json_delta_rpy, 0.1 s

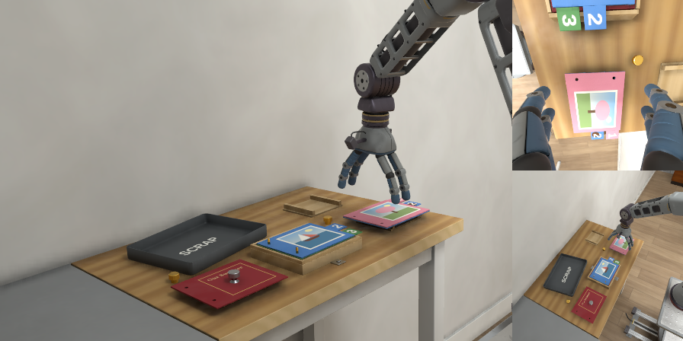R 785 -132 89, 6 0 -100, 100 -3 6, 126, tips 19 -77 145, 18 76 145, -18 77 145, -18 -77 145. Base. Camera -68 998 492, 72 -65 -24, -68 -73 -6

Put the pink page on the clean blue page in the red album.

{"arm": {"position": {"x": 0.0, "y": -10.9, "z": -10.8}, "rotation": {"roll": -0.2, "pitch": 0.5, "yaw": -0.2}}}
